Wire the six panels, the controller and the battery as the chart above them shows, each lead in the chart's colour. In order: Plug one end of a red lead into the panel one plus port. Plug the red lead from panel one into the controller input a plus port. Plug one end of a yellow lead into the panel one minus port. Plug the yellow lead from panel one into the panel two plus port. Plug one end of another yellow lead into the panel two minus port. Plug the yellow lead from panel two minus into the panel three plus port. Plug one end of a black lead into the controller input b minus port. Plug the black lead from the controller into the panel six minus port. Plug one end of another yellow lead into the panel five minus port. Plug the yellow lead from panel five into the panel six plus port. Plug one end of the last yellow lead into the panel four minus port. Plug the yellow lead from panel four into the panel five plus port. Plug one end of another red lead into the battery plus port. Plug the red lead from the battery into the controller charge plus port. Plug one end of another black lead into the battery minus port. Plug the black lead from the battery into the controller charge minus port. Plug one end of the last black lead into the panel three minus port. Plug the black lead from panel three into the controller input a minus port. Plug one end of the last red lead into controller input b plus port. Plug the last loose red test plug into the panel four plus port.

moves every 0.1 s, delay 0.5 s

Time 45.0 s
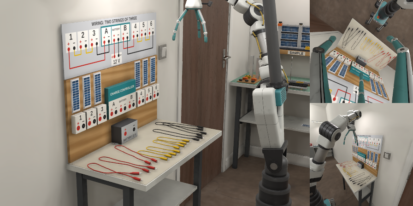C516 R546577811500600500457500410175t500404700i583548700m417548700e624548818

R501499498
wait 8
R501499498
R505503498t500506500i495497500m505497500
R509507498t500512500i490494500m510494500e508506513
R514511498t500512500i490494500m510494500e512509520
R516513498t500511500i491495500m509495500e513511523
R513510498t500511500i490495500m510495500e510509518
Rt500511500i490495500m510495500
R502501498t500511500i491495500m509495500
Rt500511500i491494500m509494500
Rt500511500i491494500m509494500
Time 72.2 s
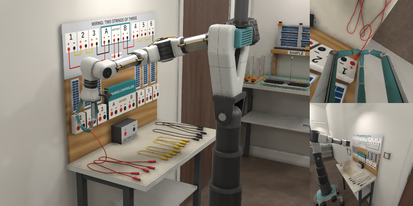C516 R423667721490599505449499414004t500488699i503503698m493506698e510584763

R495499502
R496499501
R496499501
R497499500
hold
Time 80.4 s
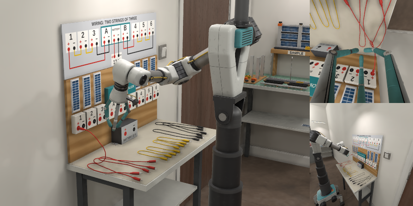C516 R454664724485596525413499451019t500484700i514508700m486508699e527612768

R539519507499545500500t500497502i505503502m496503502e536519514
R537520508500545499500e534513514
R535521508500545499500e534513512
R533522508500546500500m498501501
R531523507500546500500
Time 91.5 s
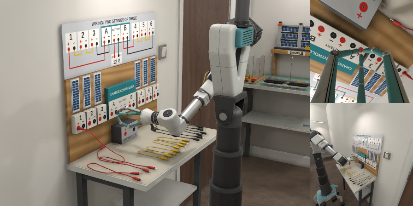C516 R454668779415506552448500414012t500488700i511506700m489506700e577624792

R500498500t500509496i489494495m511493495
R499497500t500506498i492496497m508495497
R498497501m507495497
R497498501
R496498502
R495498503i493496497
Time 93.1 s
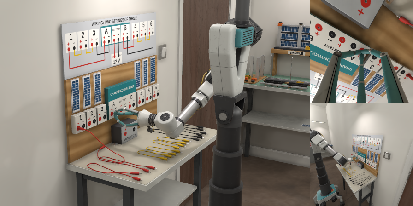C516 R450668782415504552448500415000t500495700i505503700m495503700e575624792

hold
Rt500500499i498499498m502499498
R502498498t500492499i505503499m494503499
R503499497t500487500i510506500m489506500
R507500492m490506500
R510501488
R512501487
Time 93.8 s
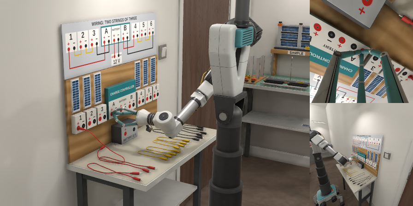C516 R449668783415504552448500415000t500495700i505503700m495503700e575624792

R512500489t500503500i497498500m503498500
Rt500503499i495497498m504497499
R505499496t500509497i488493496m511493496
Rt500501500i498499500m501499500
Rt500505499i495497498m506497498
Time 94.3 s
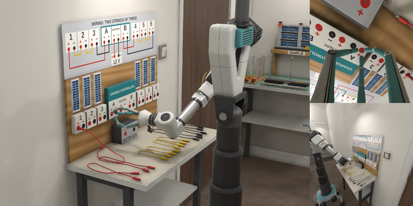C516 R451668781415504552448500415023t500482700i515509700m485509700e576624791

R499499499t500497502i504502502m497502502
R498499500t500501500i499499500m501499500
Rt500505498i493496498m506496498e497497503
Rt500504500i498499501m502499501
Rt500502501i499499501
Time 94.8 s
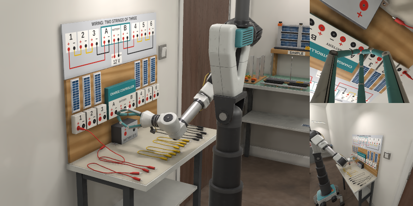C516 R454668779415504552448500415008t500487698i507504698m491505698e577625791

Rt500500502i499500502m501500502
Rt500503501i497499501m503498501
Rt500504500i497498500m504498500
Rt500505500m504498500
Rt500505498i493496497m507496497
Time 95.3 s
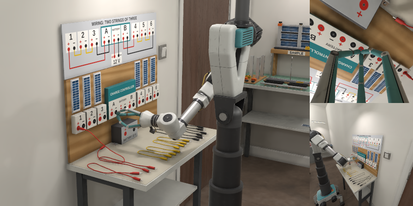C516 R453668779415504552448500415002t500491698i505503698m494503698e576625791

R500498499t500505498i492496497m507496497
Rt500505498m508495497
R499497501i492496497m507496497
R497497502
R496497503
R495498503
R495499503
R495499503
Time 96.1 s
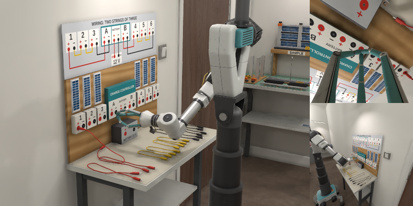C516 R453668779415504552448500415000t500494699i505502700m495503700e576625792

R495499503
R495498503
R495498503i493496497
R495499503
hold
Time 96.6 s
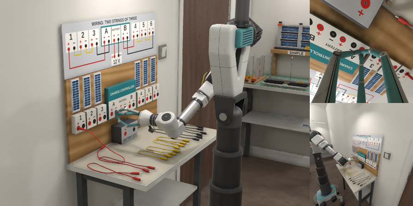C516 R451668781415504552448500415000t500494700i505502700m495503700e575624792

hold
Rm506496497
hold
hold
Rt500503499i495497498m505497498
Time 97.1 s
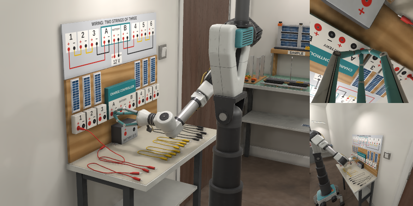C516 R449668783415504552448500415000t500494700i505502700m495503700e575624792

Rt500497500i502501499m498501499
Rt500490500i509505500m491505500
Rt500489500i511507500m489506500
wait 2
R500498499m499501500
hold
R501498499
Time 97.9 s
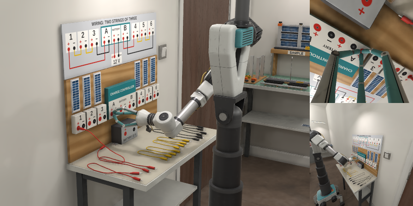C516 R449668783415504552448500415010t500488700i509505699m490505700e574624792

R502499498
R505500495
R508501490
R511501487
R513499487
R511499491t500501499i498499499m502499499
R507499494t500506498i492495497m508496497
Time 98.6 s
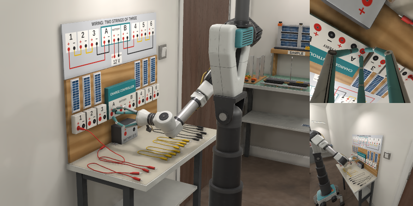C516 R449668783415504552448500415024t500482700i516509700m484509700e575624792

Rt500502500i498499500m503499500
Rt500502500i497498499m504498499
Rt500508498i490494497m510494497
Rt500501500i499499500m501499500
Rt500504499i495497499m505497499
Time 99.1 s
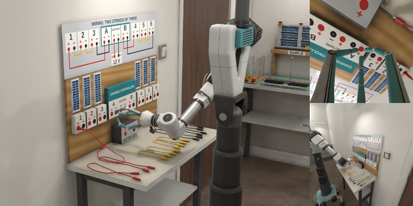C516 R454668779415504552448500415022t500483699i515509699m485508699e577625791

R499499500t500497502i505503503m495503503
R498499500t500502501i499500502m501500502
Ri499500502m501500502
Rt500504500i496498500m504498500
Rt500504500i495497500m505497500
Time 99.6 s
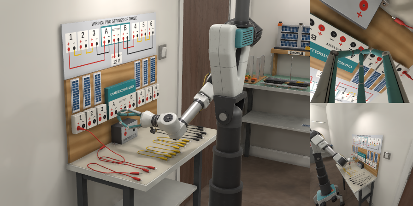C516 R454668778415504552448500415005t500489698i507504697m493504697e577625791

Rt500504500i496497500
Rt500504501i496498500
R500498499t500501500i497499499m503498499
Rt500505498i492496497m508495497
R499497500t500506497i491495496m509495496
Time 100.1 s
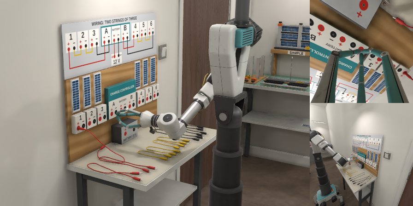C516 R453668779415504552448500415002t500492699i506503700m494503700e577625791

R498497501t500506498
R497497502
R496498503e497495504
R496499503
R495499503
R495499503
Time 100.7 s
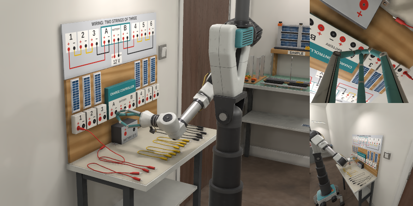C516 R453668779415504552448500415000t500494700i505503700m495502700e577625791

R495498503i492496497m507496497
R495498503
R495498503i493496497
R496499503
hold
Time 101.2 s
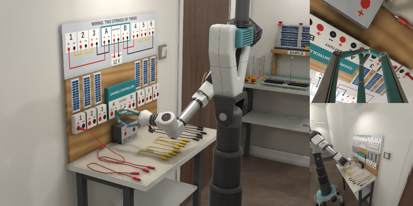C516 R452668781415504552448500415000t500494700i505502700m495502700e575624792

hold
hold
Rt500505498
Rt500501499i498498498m502498498
Rt500493500i506503499m494503499
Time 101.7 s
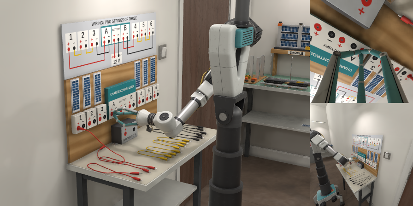C516 R449668783415504552448500415000t500494700i505502700m495502700e574624792

Rt500488500i511506499m489506499
Ri511506500m489506500
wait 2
Ri500501500m500501500
hold
R502498498
R503499497
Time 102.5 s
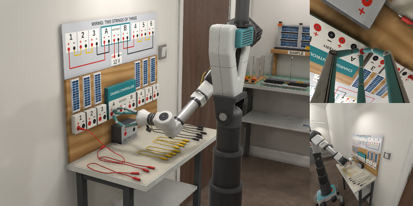C516 R449668783415504552448500415019t500483699i514507699m486507699e574624792

R506500492
R509501488
R512500487
R512499489t500503500i498499500m503499500
R509499493t500502499i497498499m503498499
Rt500508497i490494496m510494496
Rt500502500i497499500m502499500
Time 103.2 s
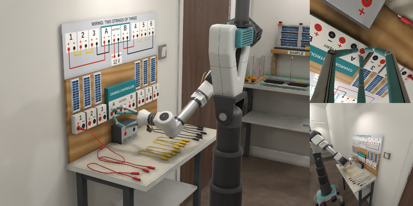C516 R450668782415504552448500415024t500482699i516509699m484509700e575624792

Rt500505499i494497498m506497498
Rt500497502i503502502m497502502
Rt500501500i498499500m502499500
R499498499t500505499i493495498m508495498
Rt500503501i498499501m502499501
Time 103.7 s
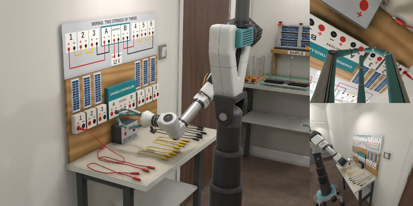C516 R454668779415504552448500415016t500485698i512507698m488507698e577625791

R498499500t500502501i499499502m501499502
R499499499t500501501i500501502m500500502
R500499499t500505500i497498500m503498500
Ri496498500m505497500
Rt500504500i496498500
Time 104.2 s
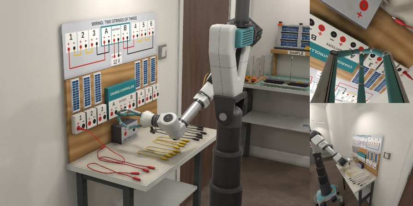C516 R454668779415504552448500415002t500491698i506503697m495503697e577625791

Rt500503499i496498499m504498499
R500498499t500506498i493496497m507496497
R499498500
R498497501
R497497502
R496498502
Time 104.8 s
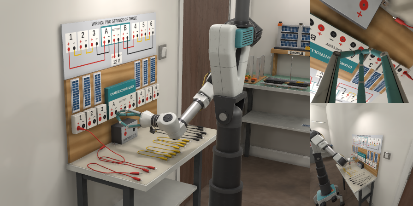C516 R453668779415504552448500415000t500494700i505503700m495503700e577625791

R496499503
R495499503
R495498503
R495498502
R495499503e496495503
R495499503
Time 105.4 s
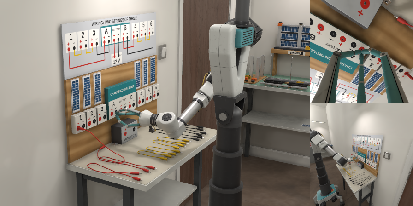C516 R452668780415504552448500415000t500494700i505503700m495503700e576625791

R495499503
hold
R499498500
hold
hold
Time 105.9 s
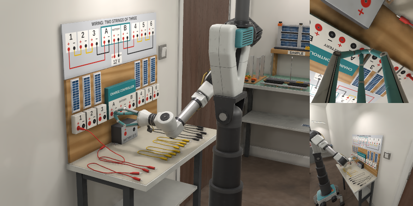C516 R450668782415504552448500415000t500494700i505503700m495503700e575624792

hold
hold
Rt500501499i498499498m502499498
Rt500493500i505503499m495503499
Rt500488500i510506500m490506500
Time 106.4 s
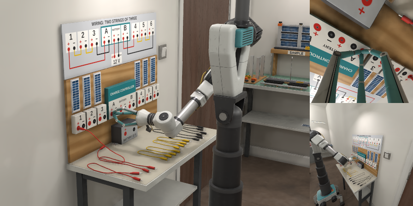C516 R449668783415504552448500415000t500494700i505503700m495503700e574623792

Rm490506500
Rt500494500
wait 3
R502499498
R503499496
R507500492
